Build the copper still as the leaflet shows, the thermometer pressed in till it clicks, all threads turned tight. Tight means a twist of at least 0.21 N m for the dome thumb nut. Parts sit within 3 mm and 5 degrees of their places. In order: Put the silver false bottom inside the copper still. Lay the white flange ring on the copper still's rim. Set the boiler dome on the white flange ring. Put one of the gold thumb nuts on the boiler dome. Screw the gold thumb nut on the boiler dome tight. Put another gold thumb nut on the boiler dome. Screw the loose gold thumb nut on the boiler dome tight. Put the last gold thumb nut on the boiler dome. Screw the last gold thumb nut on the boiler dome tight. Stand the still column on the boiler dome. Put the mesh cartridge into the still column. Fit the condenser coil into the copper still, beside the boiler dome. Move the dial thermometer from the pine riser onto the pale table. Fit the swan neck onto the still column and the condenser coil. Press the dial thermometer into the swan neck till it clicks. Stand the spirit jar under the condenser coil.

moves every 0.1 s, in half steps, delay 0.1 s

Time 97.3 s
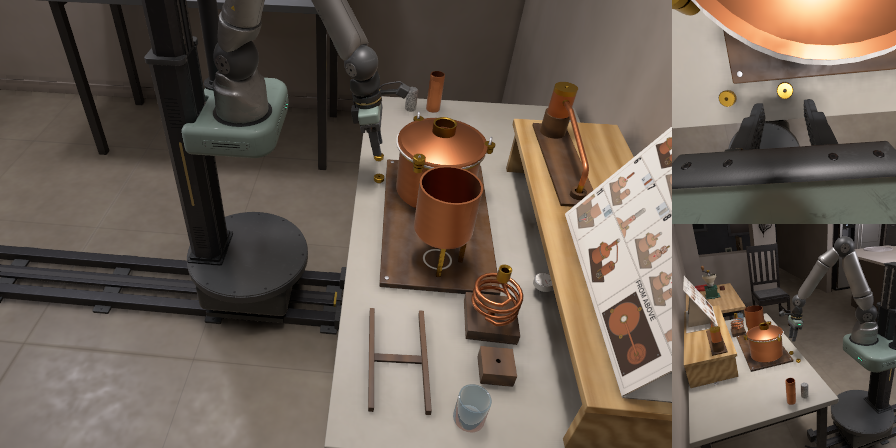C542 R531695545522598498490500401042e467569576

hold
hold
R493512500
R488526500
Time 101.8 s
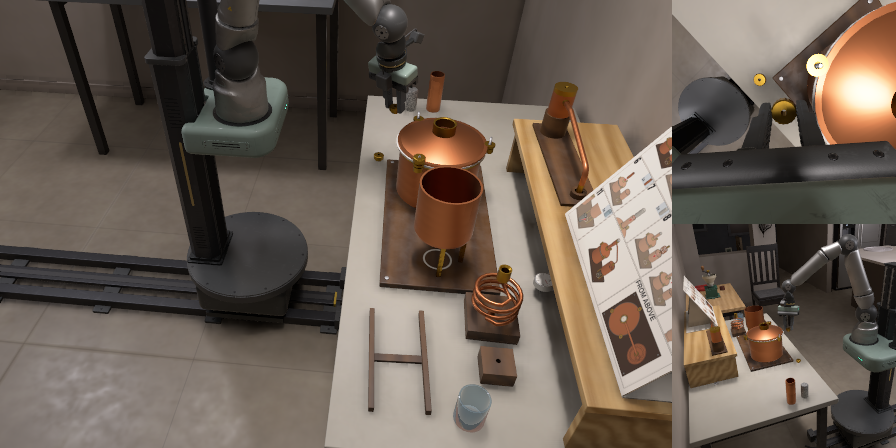C542 R542671556513598518579500439026e462568574

R548472504500456500500
R542484501500466500500
R533500500500482500500
R526510502500494500500
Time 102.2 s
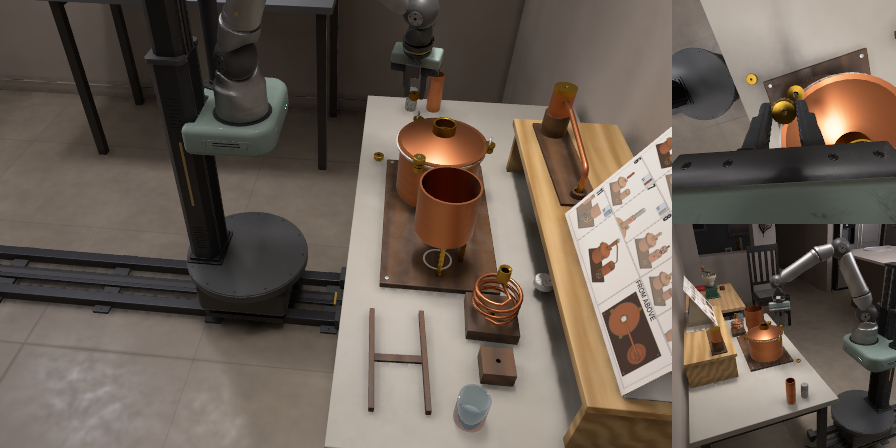C542 R553664557506598521595501470026e470571569

R514510500
hold
hold
hold
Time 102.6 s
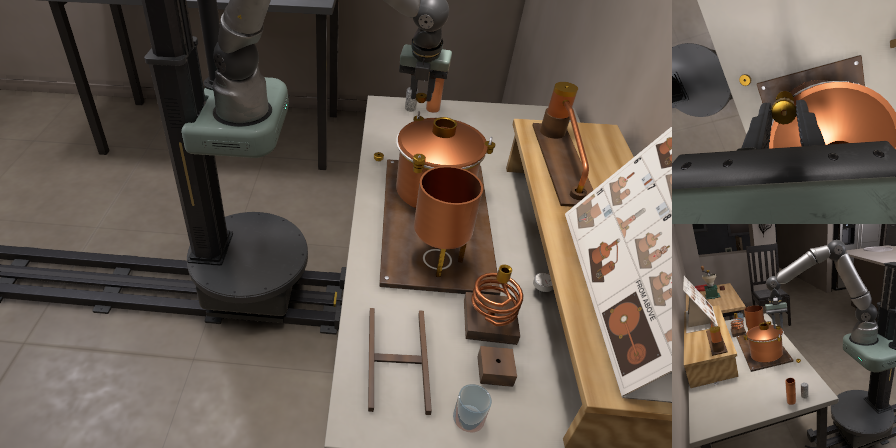C542 R556666557505598521596501473026e473573567

R500504500
R500508500
R500510500
R498510501
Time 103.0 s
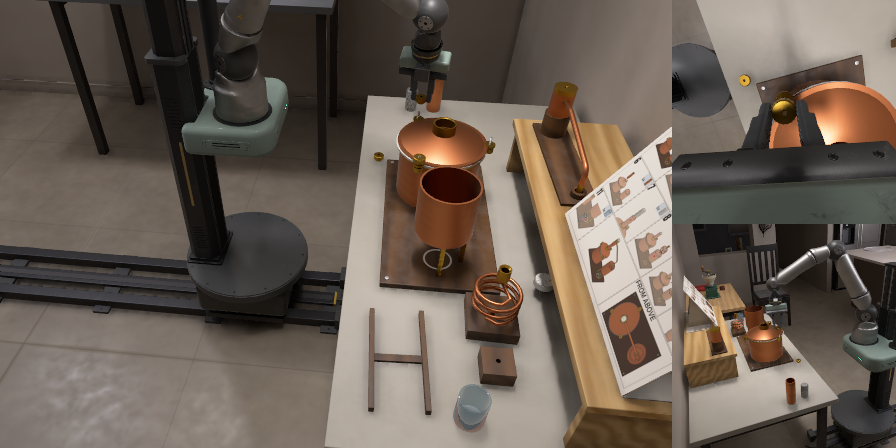C542 R556667557505598521596501473026e473573567

R498510501499500498500
R500510500
R502510499
R499510498
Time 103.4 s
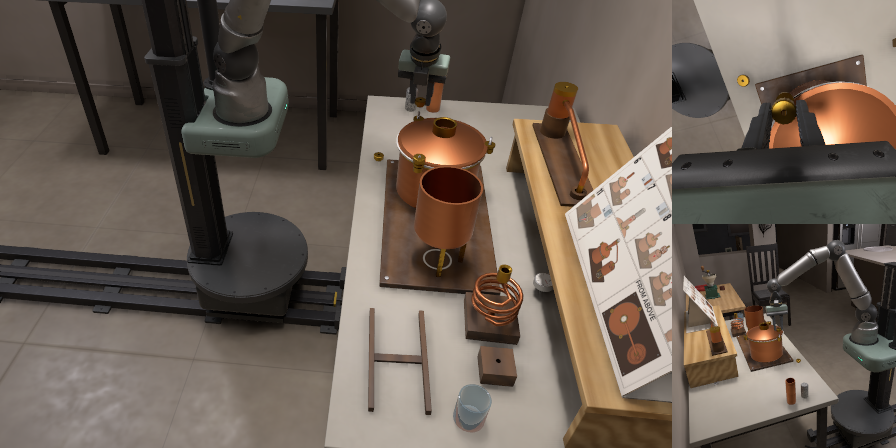C542 R556669557506598521596500473026e473573567

R499510498
R500510500
R500510500
R498510501
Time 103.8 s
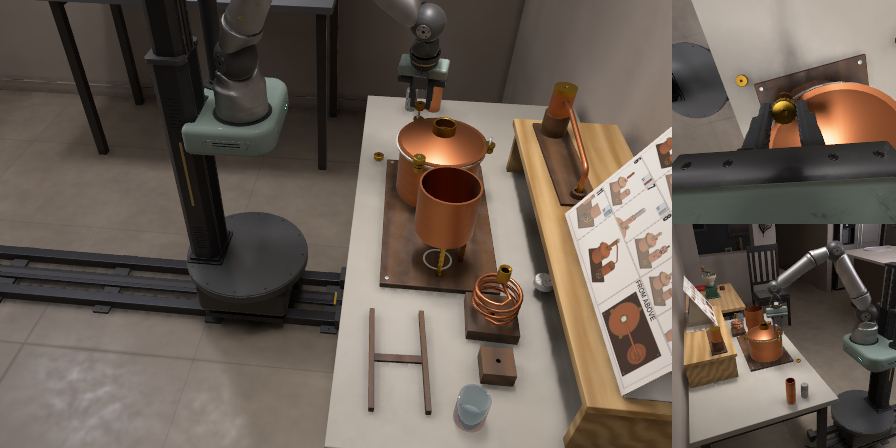C542 R556671557506598521596500473026e474574566

R500510500
R500510500
R500510500
R500510500
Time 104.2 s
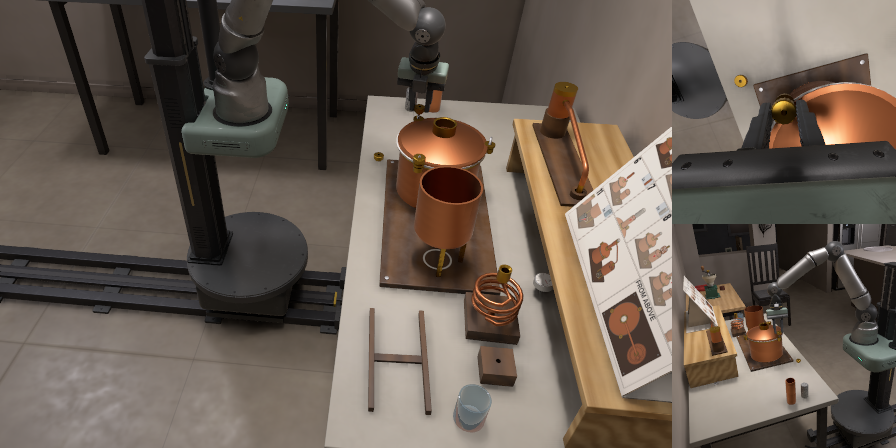C542 R556674557506598521596500473026e475574565

R500510500
R500510500
R500510500
R500510500
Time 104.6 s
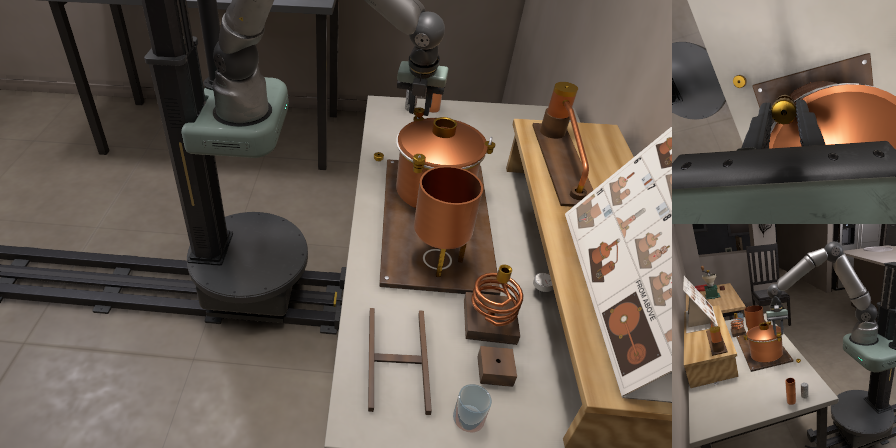C542 R556676557506598521596500473026e476575565

hold
hold
R500502500500500500513
hold
hold
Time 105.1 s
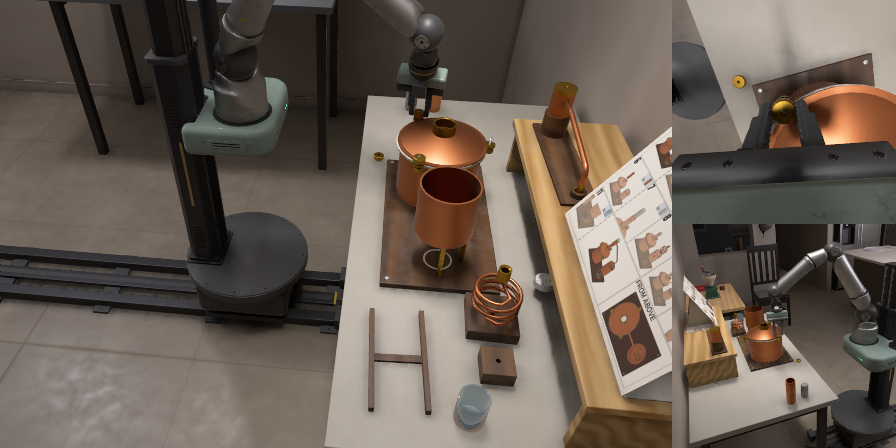C542 R556677557506598521596500473035e476575564

hold
R500500500498500501500
R499500498494500502500
R501500497491500501500
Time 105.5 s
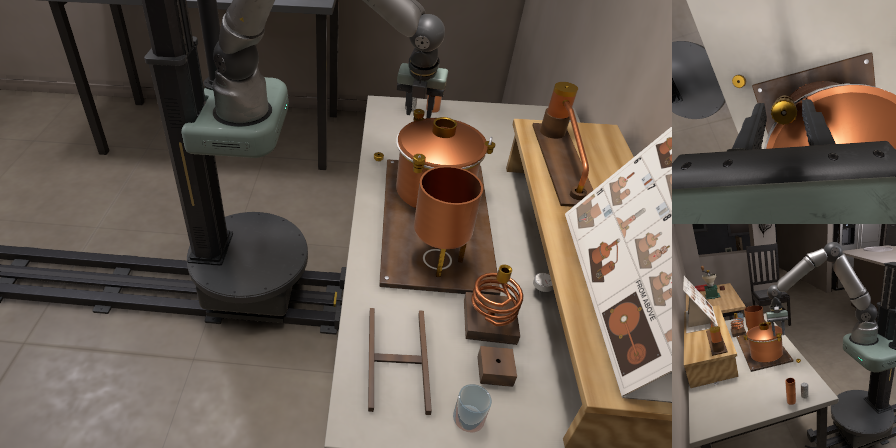C542 R556677557505598520596500473039e476575564

R502500499486500504500
R502500499480500506500
R500500500480500506500
R499500498484500505500
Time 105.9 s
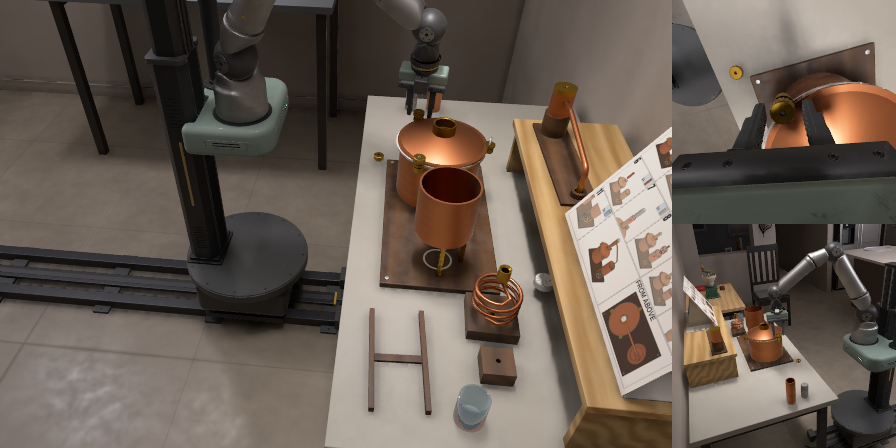C542 R556677557502600508596500473039e477575568

R501502497488500503500
R502500499491500501500
hold
hold
